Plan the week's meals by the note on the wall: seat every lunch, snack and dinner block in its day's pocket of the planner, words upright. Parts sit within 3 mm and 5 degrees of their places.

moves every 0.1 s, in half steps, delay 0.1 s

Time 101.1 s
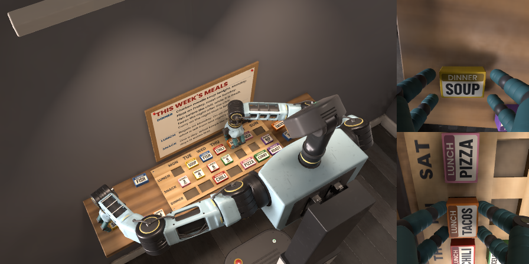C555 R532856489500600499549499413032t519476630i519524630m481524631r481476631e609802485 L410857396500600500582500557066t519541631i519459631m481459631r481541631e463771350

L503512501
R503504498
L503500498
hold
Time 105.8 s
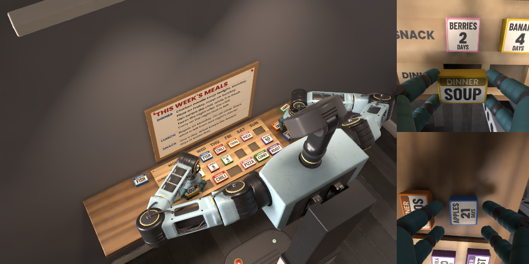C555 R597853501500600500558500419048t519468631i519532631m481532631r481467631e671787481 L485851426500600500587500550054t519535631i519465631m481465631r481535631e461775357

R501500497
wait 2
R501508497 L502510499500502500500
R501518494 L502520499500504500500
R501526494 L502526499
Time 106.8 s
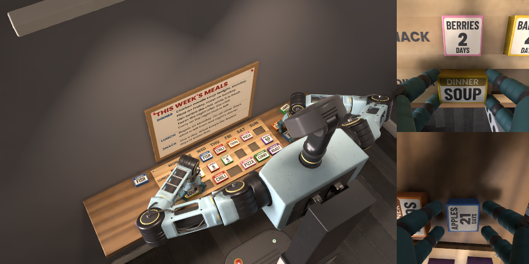C555 R597858500500600500558500419048t519468631i519532631m481532631r481467631e670790481 L485856427500600500588500548054t519535631i519465631m481465631r481535631e461777358

hold
hold
R501500497
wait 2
Rt500505500i500495500m500495500r500505500 Lt500492499i500513498m500513498r500487498
Lt500499500i500499500m500499500r500499500
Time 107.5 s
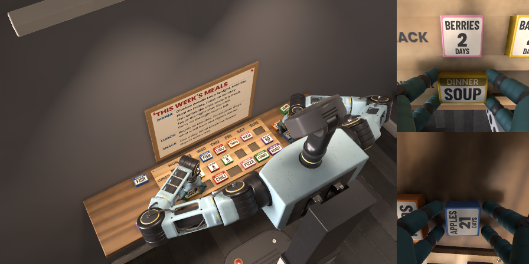C555 R597859500500600500558500419048t519468631i519532631m481532631r481467631e670790481 L485857427500600500588500548054t519535631i519465631m481465631r481535631e462778358

Rt500505500r500505500 Lt500502500i500498500m500498500r500502500
Rt500505500i500496500m500495500r500505500 Lt500504500i500496500m500496500r500504500
Rt500501500i500501500r500505500
Rt500503499i500496499r500504499 Lm500498500
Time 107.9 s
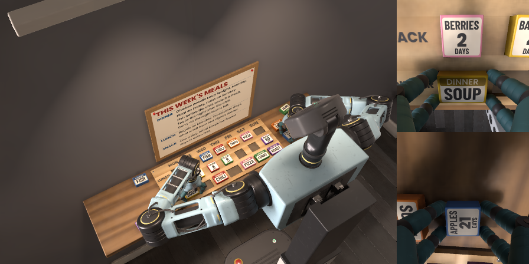C555 R597859500500600500558500419039t519473632i519528631m481528631r481472631e670790481 L485857427500600500588500548060t519538631i519462631m481462631r481538631e462778358

Rt500509498i500486497m500487497r500513497 Lr500501500
Rt500515495i500477493m500478493r500522493 Li500498500
R502488499t500517494i500474491m500475491r500525491 L501490497
R502470499t500516495i500475492 L501470497i500497500
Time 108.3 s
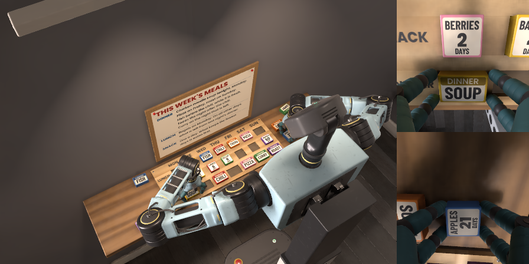C555 R597859500500600500558500419037t519475631i519527631m481527631r481474631e670790481 L485857427500600500588500548062t519539631i519461631m481461631r481539631e462778358

R492450496m500475491 L494454494i500499500
R476440489500502500500r500523492 L481448486
R446442476500504500500 L459454467i500501500
R409452464500508500500 L430466446500502500500
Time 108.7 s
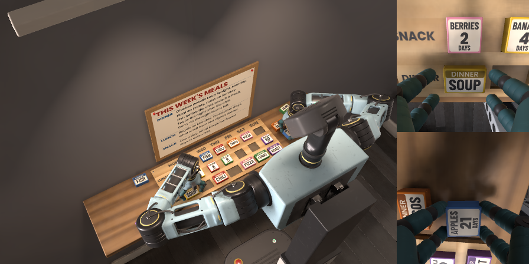C555 R595851499500600500558500418036t519475630i519527631m481527631r481474631e668789482 L483850425500600500588500548064t519539631i519459631m481461631r481540631e462773354

R379468451500508500500 L406480428
R361482446500510500500 L393490418500502500500
R359496443500510500500 L391502416500502500500
R365506445500510500500 L398512419
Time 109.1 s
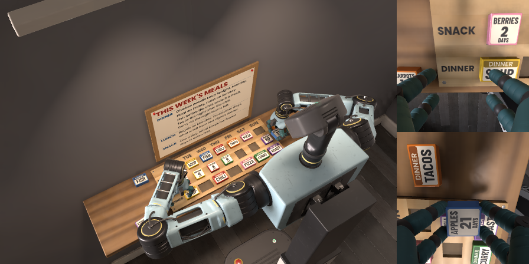C555 R575846492500600500553500415036t519475630i519527631m481527631r481474631e649799488 L468847414500600500588499547063t519539631i519460631m481461631r481540631e466763341

R388516454 L414524432
R417524466501506502500 L438532450
R451524477 L463530469
R478516488 L484518484
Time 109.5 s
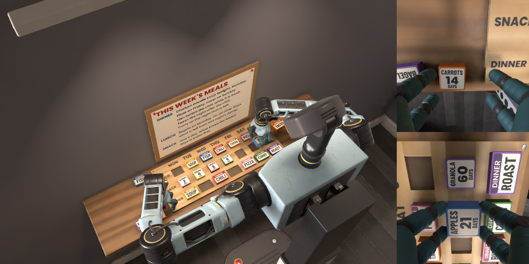C555 R557849485501600500550499413036t519475630i519527631m481527631r481474631e632804487 L454851404501600500588499547063t519539631i519460631m481461631r481540631e468760337

hold
hold
hold
hold
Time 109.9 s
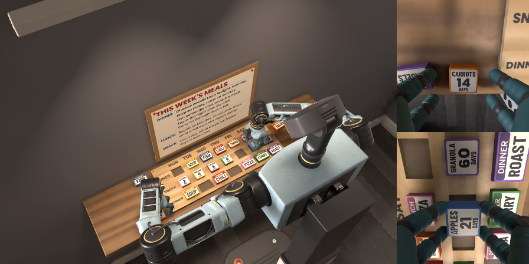C555 R555851484500600500549500413036t519475630i519527631m481527631r481474631e631805487 L453853402500600500588500547063t519539631i519460631m481461631r481540631e468760337

L502500499500502500500
hold
hold
R506500501
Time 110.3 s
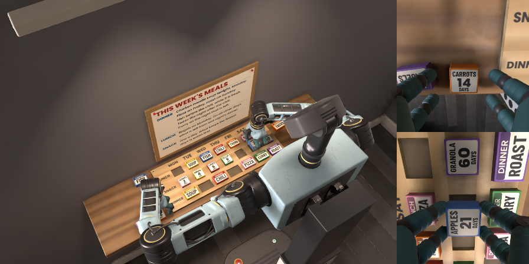C555 R555851484500600500549500413036t519475630i519527631m481527631r481474631e631805487 L453853402501600500589499546063t519539631i519460631m481461631r481540631e468760337

hold
hold
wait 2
Lt500495500i500505500m500505500r500495500
hold
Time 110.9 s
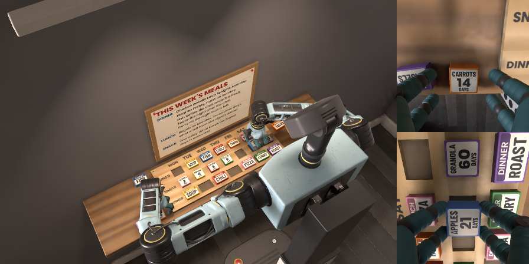C555 R555851484500600500549500413036t519475630i519527631m481527631r481474631e632805487 L453853402501600500589499546063t519539631i519460631m481461631r481539631e468760337

Lt500495500i500505500m500505500r500495500
Lt500499500i500501500m500501500r500499500
Lt500495499i500508499m500508499r500492499
Lt500498500i500503500m500502500r500498500
